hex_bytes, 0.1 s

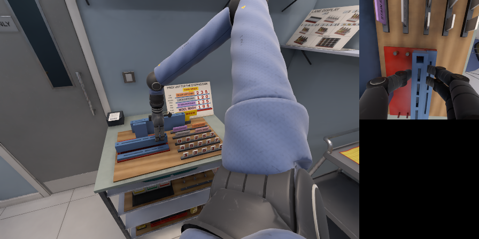R -132 561 656, -5 100 -2, 30 0 -96, 28, tips 0 -26 176, 15 24 178, -15 24 178. Base. Head -51 33. Camera 1516, 0 55 83, 100 0 0

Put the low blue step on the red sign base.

8027FA81B8027FA800EA1800800800800800800800800800800800800800800
